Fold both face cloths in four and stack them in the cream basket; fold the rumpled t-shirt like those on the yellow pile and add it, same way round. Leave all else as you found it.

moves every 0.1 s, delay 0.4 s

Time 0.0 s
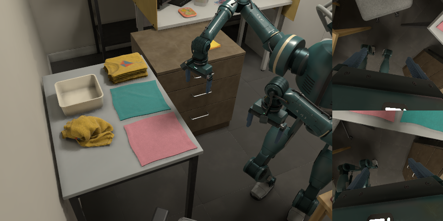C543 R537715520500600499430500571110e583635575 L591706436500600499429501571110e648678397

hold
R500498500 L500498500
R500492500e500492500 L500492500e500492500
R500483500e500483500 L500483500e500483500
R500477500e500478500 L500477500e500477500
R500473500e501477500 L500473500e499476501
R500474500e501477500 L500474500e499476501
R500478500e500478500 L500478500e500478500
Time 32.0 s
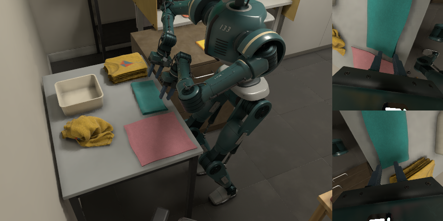C543 R482733565461591485412458478038e507677649 L498732519462591484586541529030e524677454

R496494496499514491500 L500491480504499492500
R496498497499515493500 L499496480503499494500
R496500498500516495500 L498499478502499496500
R496500498500516496500 L497500476501499497500
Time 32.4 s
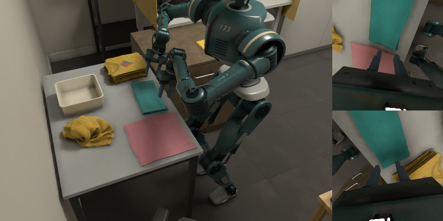C543 R481727563476597492403476500043e501682642 L498724511476597490591526532035e528672444

R496500498499516497500 L497501475501500497500
R496500498499517497500 L495501473501500497500
R496501499500517497500e496503493 L494501471501499497500e515493482
R496501498500517497500 L493502469501499497500
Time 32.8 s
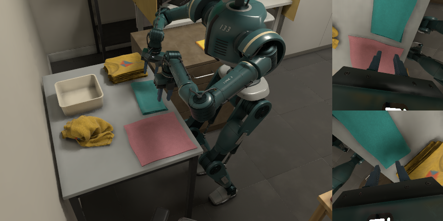C543 R479727562483598495404484522043e499685638 L497723502483598493592518534035e533671436

R495501499500517497500 L493503467501499497500
R495501499499517497500 L492503465501499498500
R495501499499517497500 L491504463501500498500
R496502499500516497500 L489505461501500497500
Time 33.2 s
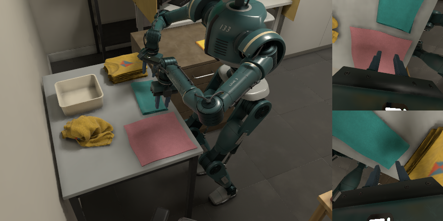C543 R477727561487599498412489546043e497687635 L495723490488599495593513535035e539669428

R496502498500516497500 L489507459501499497500
R496503499500517497500e497500496 L488508458501499497500
R496503499499517497500e495495499 L488509457501500497500
R495504500499517497500e497497499 L486510454501500498500
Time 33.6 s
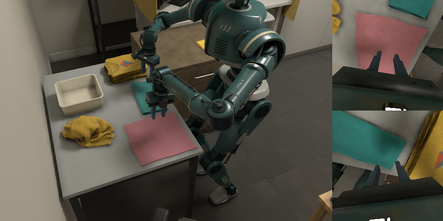C543 R476727561491600500424493565043e497688633 L491725476491600496593509536035e545668423

R495504499500516497500e499502497 L486511453501499498500
R495504499500516497500 L486512453501499498500
R496504500499513498500 L489511461500499498500
R497503500500509499500 L492508473500500499500
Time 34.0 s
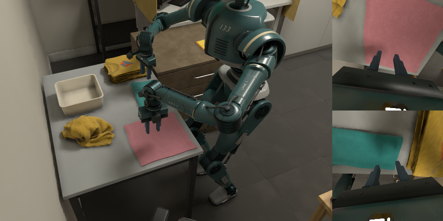C543 R474728560496600501442497582043e496689631 L486728458496600498593504536035e550667419

L496504487
R499500500500501500500
L500500500
hold
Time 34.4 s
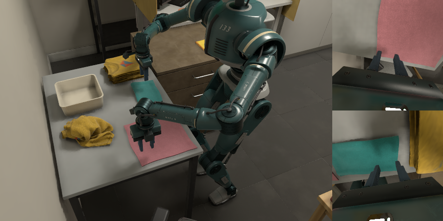C543 R472730560500600501462499592043e496690630 L480733439500600500593500537035e551668418

R501501500
R501504500500501500500
R500509501
R499514502500502500500
